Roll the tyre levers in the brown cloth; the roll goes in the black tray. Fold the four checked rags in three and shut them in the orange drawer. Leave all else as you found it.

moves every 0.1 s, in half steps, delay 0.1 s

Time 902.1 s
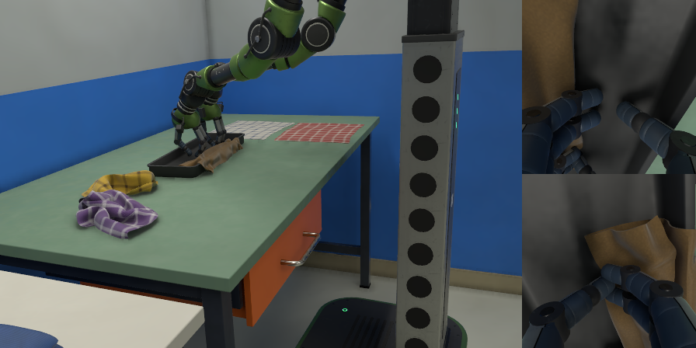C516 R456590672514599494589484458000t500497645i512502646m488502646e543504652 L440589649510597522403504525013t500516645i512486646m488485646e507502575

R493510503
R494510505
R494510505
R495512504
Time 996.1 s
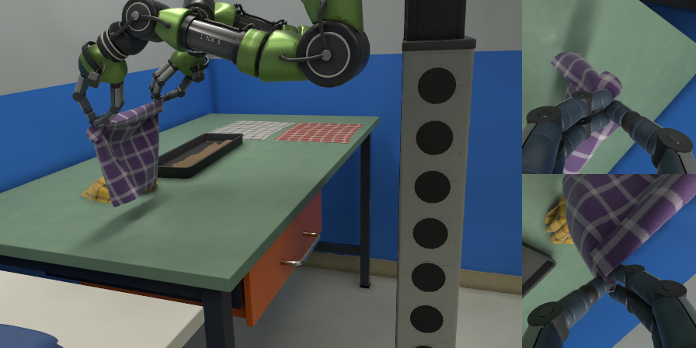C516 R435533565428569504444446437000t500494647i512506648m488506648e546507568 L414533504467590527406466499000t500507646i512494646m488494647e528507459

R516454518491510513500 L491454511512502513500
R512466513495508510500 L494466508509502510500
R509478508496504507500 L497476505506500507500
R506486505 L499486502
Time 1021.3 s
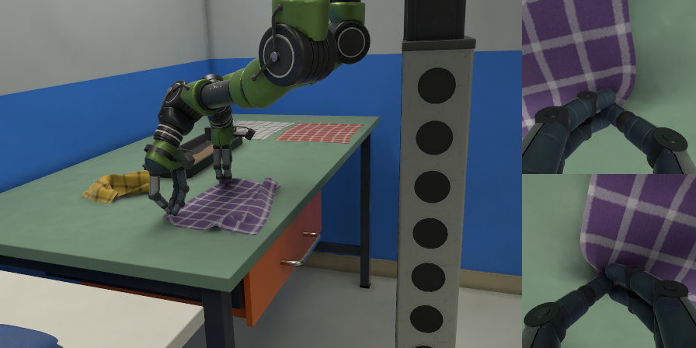C516 R471588570500600500485500401000t500493645i512506647m488506647e550507569 L444588514500600500431500427000t500501644i512498647m488496645e514507468

R502476499 L501476498
R501478498 L501480498
R500484500 L502486499
R500490500 L500490500
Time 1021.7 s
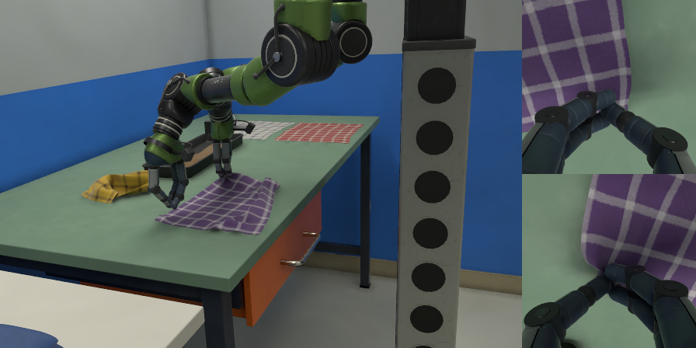C516 R471584570500600500485500401000t500493645i512506647m488506647e551507569 L444584514500600500431500427000t500501644i512498647m488496645e515507467

R502494499 Lt500500499i500501499m500501500
hold
L502498499t500498499i500503498
Lt500495498i500505497m500503498
Lt500499500i500501499m500500499
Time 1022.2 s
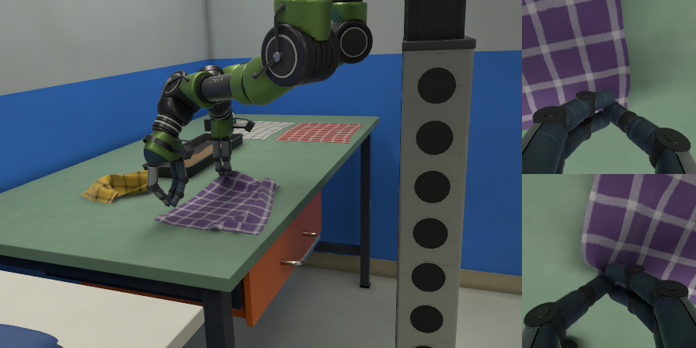C516 R471583570500600500485500401000t500493645i512506647m488506647e551507569 L444583514500600500431500427000t500503645i512496647m488495646e515507467

Lm500499500
Li500502499m500501500
Li500502499m500501500
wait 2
Lt500500499i500501499
hold
Lt500499499i500502499
hold
Lt500501500i500499500m500499500
Lt500510502i500490501m500491501
L501502502500502500500t500519502i500484501m500484501
L501502504t500519500i500481500m500484500
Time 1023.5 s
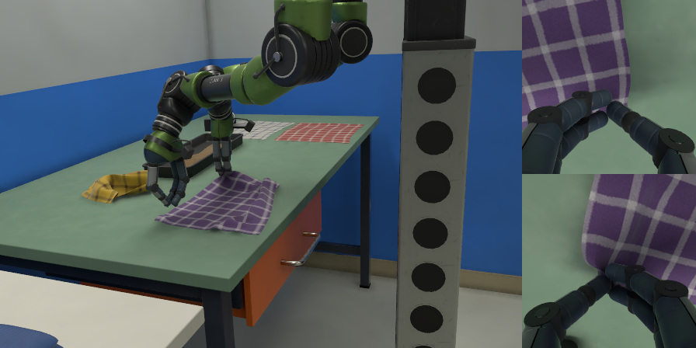C516 R471583570500600500485500401000t500493645i512506647m488506647e551507569 L444583514500600500431500427001t500509645i512491647m488490646e515507467

L502504506500504500500t500512500i500488500m500489500
L502506508500504500500
L503508510500504500500
L503508510500504500500i500499500
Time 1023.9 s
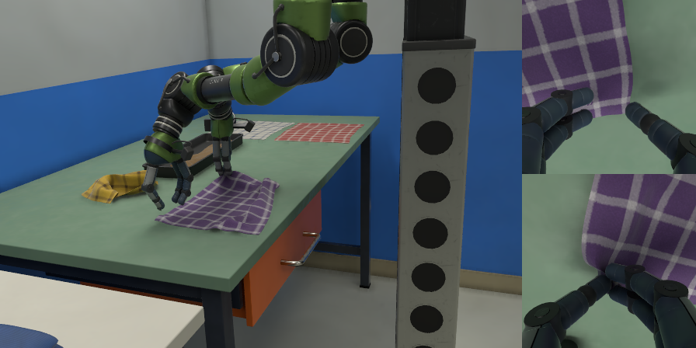C516 R471583570500600500485500401000t500493645i512506647m488506647e551507569 L444584515500600500430500429030t500525646i512477647m488477647e514507467

L503508510500504500500
L502506508500504500500
L502504506
L501502504502502499500
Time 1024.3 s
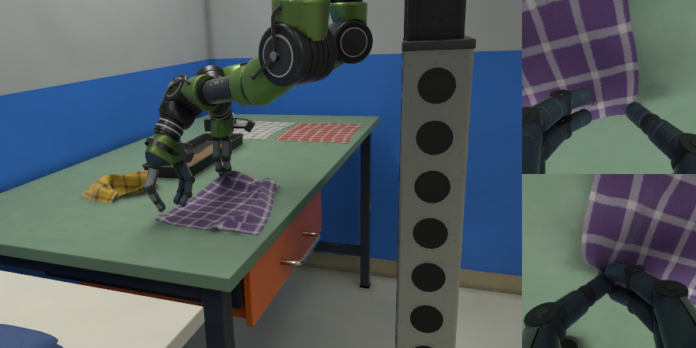C516 R471583570500600500485500401000t500493645i512506647m488506647e551507569 L444585516500600500428500430031t500525646i512476647m488476647e514507468

hold
hold
hold
R502500499498500501500 L502502499
R501500498497500503500 L502506499
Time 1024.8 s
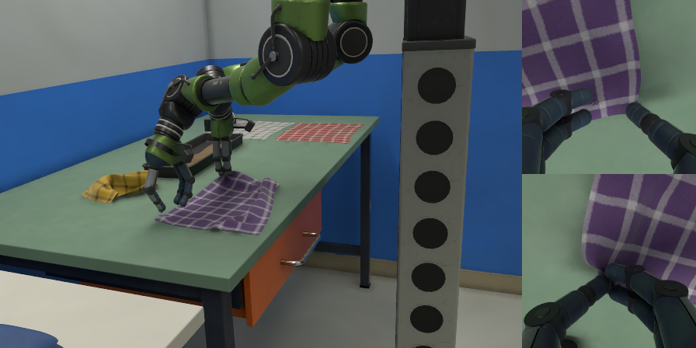C516 R471583570500600500485500401000t500493645i512506647m488506647e551507569 L444586517500600500428501431031t500525646i512476647m488476647e514507468

R501502498494500508500 L502512499
R499504498491500511500 L500518500
R499506498487498514500 L502522499
R499504496487498514500 L502522499
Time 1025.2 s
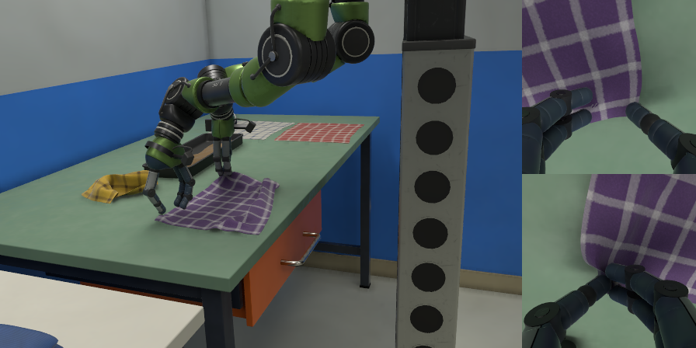C516 R471584569496600496485496401000t500493645i512506647m488506647e554507569 L444588517500600500428501431031t500525646i512476647m488476647e513507469

R501504496489498512500 L502518499
R501502496492500509500 L502512499
R501500498495500506500
hold
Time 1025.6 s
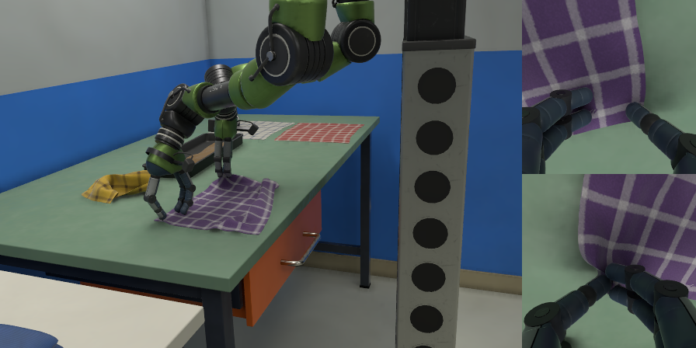C516 R471585569490599490486489402000t500493645i512506647m488506647e557507570 L444591517500600500428500431031t500525646i512476647m488476647e512506470

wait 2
L502504499t500501500
Lm500499500
hold
L501506498
hold
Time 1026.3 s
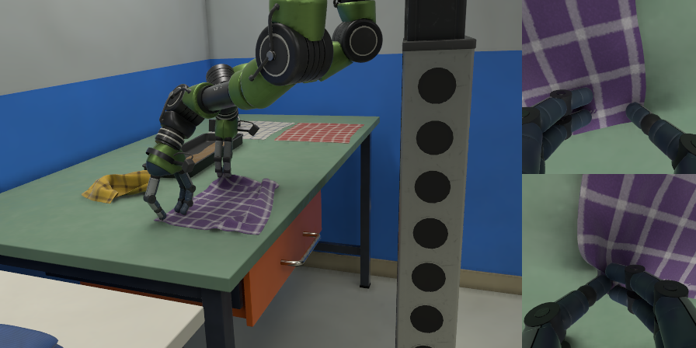C516 R471585569489599490486488402000t500493645i512506647m488506647e557507570 L444591517500600500428500431031t500525645i512476647m488476646e512506470

Li500499500
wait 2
Lt500496500i500505500m500504500
L504504499
Lt500496500m500504500
Lt500496500i500505500m500504500
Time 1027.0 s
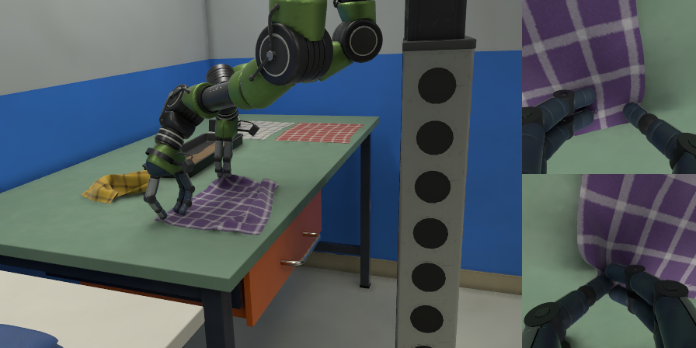C516 R471585569489599490486488402000t500494645i512506647m488506647e557507570 L443591517500600500428500431025t500521645i512480646m488479646e512506470

L504506499i500505500m500504500
Lt500496500m500504500
Li500504500m500504500
Lt500497501i500504501m500504501
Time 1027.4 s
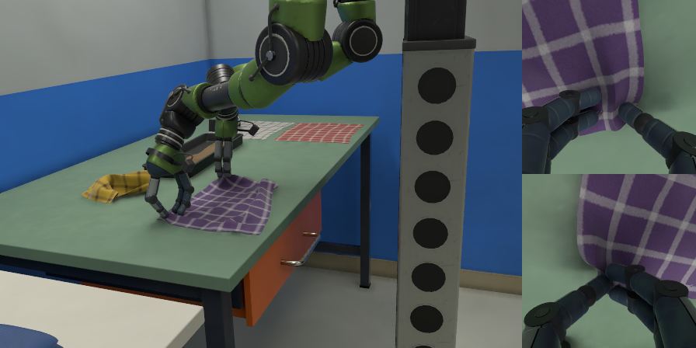C516 R471585569489599490486488402000t500494645i512506647m488506647e557507570 L444591517500600500428500431015t500517645i512485646m488484646e512506470

L503504497t500497501i500504501
Lt500497500i500505500m500504500
Lt500496500i500506500m500505500
Lt500496500i500505500m500505500
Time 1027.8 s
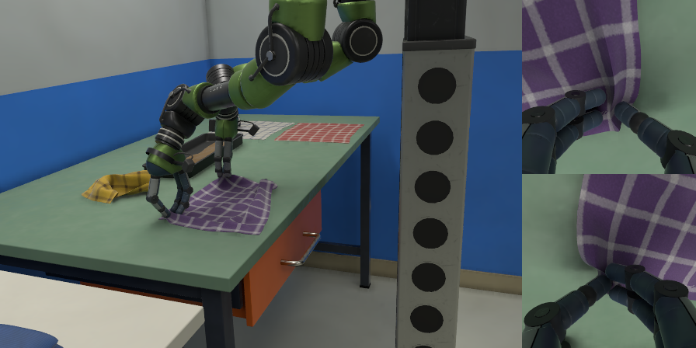C516 R471585569489599490486488402000t500494645i512506647m488506647e557507570 L444591517500600500428500431008t500513645i512489647m488488646e512506470

L503506497i500505500m500504500
Lt500496500i500505500m500504500
Li500505500m500504500
Lt500501500i500505500m500505500
Li500501500m500505500
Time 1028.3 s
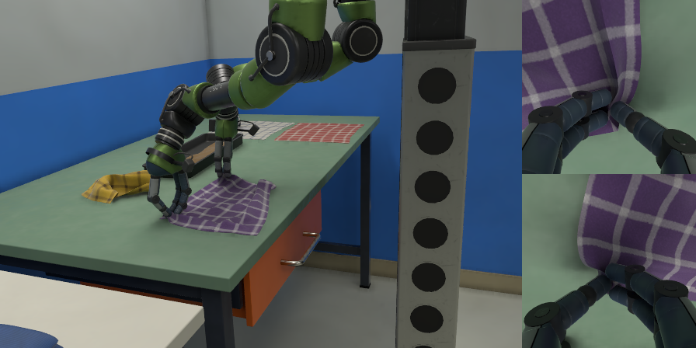C516 R471585569489599490486488402000t500494645i512506647m488506647e557507570 L444591517500600500428500431000t500510646i512494647m488493647e512506470

L503506495m500506500
L503506495t500497499i500503499m500502499
Lt500491497i500508497m500506497
Lt500486494i500512495m500509495
Lt500485493i500513494m500511494
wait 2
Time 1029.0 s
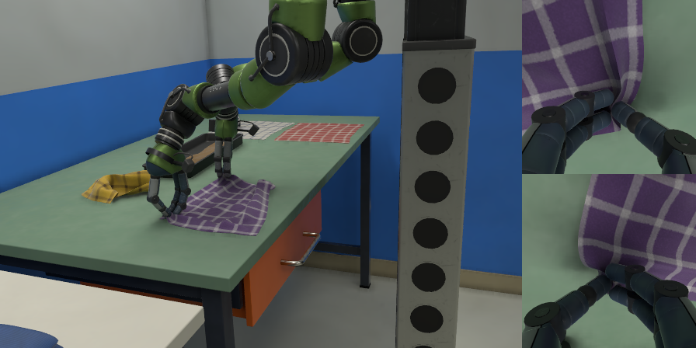C516 R471585569489599490486488402000t500494645i512506647m488506647e557507570 L444591517500600500428500431000t500511645i512496647m488496646e512506470

L506504498
hold
L506506498
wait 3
L506506498
hold
hold
L506504498
L506506500
hold
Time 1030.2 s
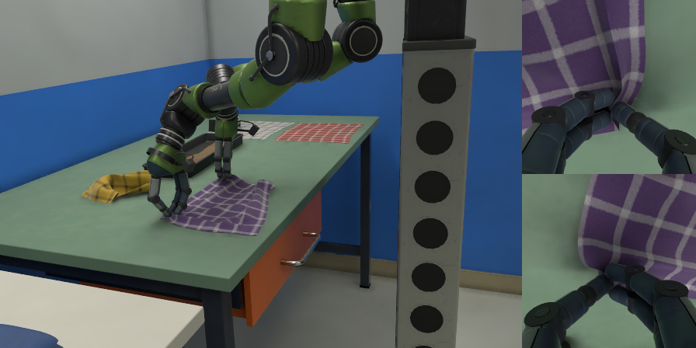C516 R471585569489599490486488402000t500494645i512506647m488506647e557507570 L444591518500600500428500431000t500511645i512496647m488496646e512506470

hold
hold
R500498500 L503500497
R498494501 L503492497502500501500
R496488501501498502500 L501476496507500502500
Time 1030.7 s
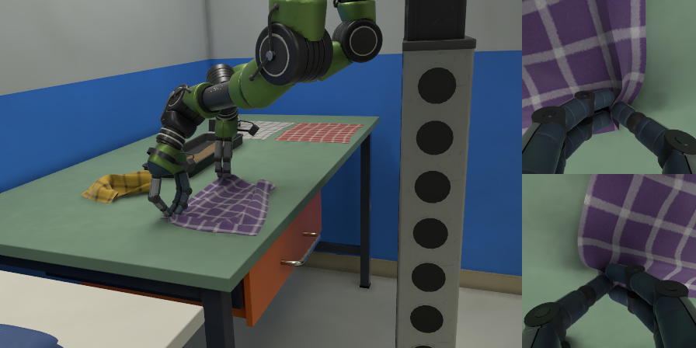C516 R471585569489599490486488402000t500494645i512506647m488506647e557507570 L444591518500600500428500431000t500511645i512496647m488496646e512506470

R492480502 L499460496511500503500
R488466501501496504500 L494440495514500504500
R482452503502496508500 L489426497517500508500
R476436505503494512500 L485418498517498510500
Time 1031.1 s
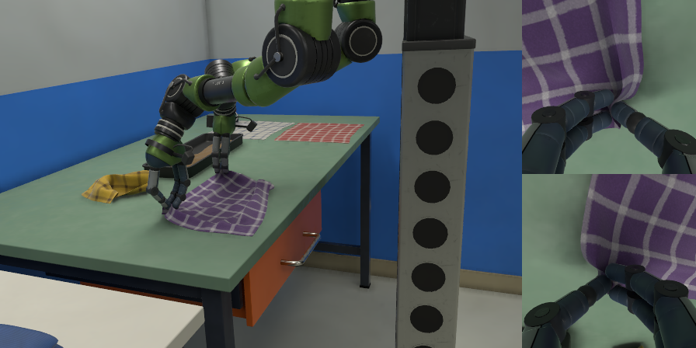C516 R469581569488599490488488401000t500494645i512506647m488506647e557507570 L444584517498600506428503431000t500511645i512496647m488496646e515507467

R473426508504494515500 L479416500518498513500
R471420508505494517500 L477416500517496514500
R471418508506494519500 L477416500517496516500
R469416509506494519500 L477414500517496516500
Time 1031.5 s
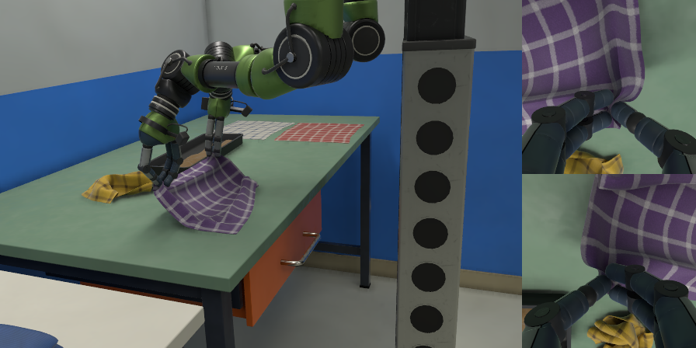C516 R464569570480598492492490401000t500494645i512506647m488506647e559507570 L440571518491598516428505430000t500511645i512496647m488496646e519507462

R469416507506494519500 L477414500517496516500
R469416507506494519500 L476416503515498514500
R469416509505496517500 L474418503513498515500
R469416509505496517500 L473418506511498516500
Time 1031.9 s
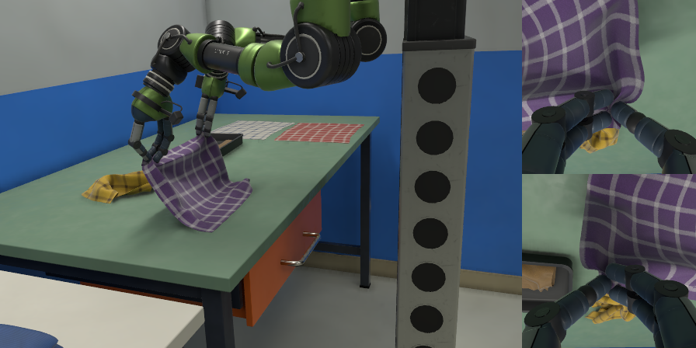C516 R459556572470595494497492400000t500494645i512506647m488506647e560506570 L435557518483595525429505430000t500511645i512496647m488496646e522507460

R469416509505498517500 L471420506511498516500
R469416509507498517500 L471420506511498516500
R469416509505500517500 L471420506511498516500
R469418509505498517500 L473420506509498516500
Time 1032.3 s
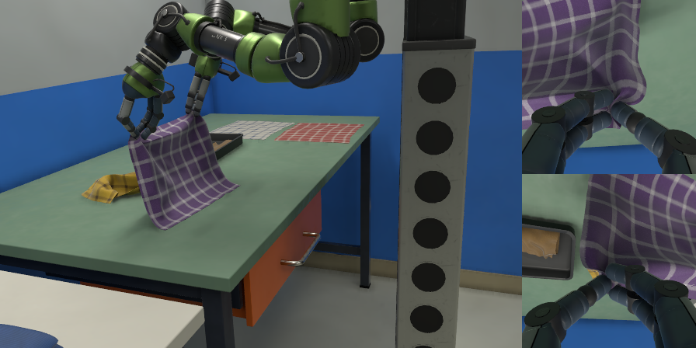C516 R453542573461592496499495400000t500494645i512506647m488506647e559507570 L430544519474592530430504429000t500511645i512496647m488496646e522507460

R469422509505500517500 L473422506508500514500
R473430508504498515500 L476432505508500512500
R479440506504500513500 L480444504507500510500
R485456504503500510500 L487458504505498509500
